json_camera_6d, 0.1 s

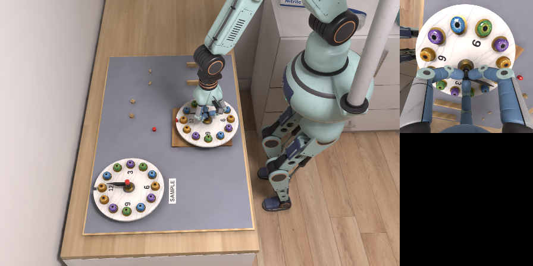R 25 -64 1343, -1 60 80, -99 -9 6, 10, tips 0 -14 132, 11 6 132, -11 6 132. Base. Camera 1126, 0 -59 -81
{"arm": {"position": [0.025, -0.064, 1.343], "rotation": [-0.111, 0.795, -0.597, -0.994, -0.094, 0.059], "gripper": 0.010, "thumb": [0.000, -0.014, 0.132], "index": [0.011, 0.006, 0.132], "middle": [-0.011, 0.006, 0.132]}, "base": [0.000, 0.000, 0.000]}

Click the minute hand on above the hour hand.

{"arm": {"position": [0.025, -0.058, 1.350], "rotation": [-0.120, 0.794, -0.596, -0.993, -0.101, 0.065], "gripper": 0.000, "thumb": [0.000, 0.003, 0.118], "index": [-0.013, -0.006, 0.107], "middle": [0.011, -0.007, 0.113]}, "base": [0.000, 0.000, 0.000]}
